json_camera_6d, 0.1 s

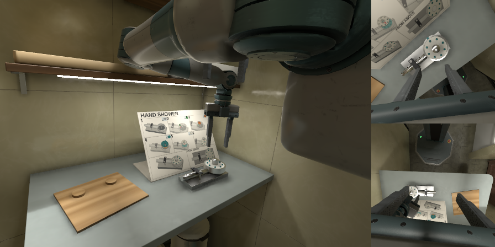R 117 -139 531, -7 97 21, -84 6 -53, 128. L 132 85 740, -8 97 22, 99 5 15, 64. Base. Camera 406, 8 -97 -22
{"right": {"position": [0.117, -0.139, 0.531], "rotation": [0.532, 0.215, -0.819, -0.844, 0.059, -0.533], "gripper": 0.128}, "left": {"position": [0.132, 0.085, 0.740], "rotation": [-0.131, -0.230, 0.964, 0.988, 0.048, 0.145], "gripper": 0.064}, "base": [0.000, 0.000, 0.000]}

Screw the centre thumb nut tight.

{"done": true}
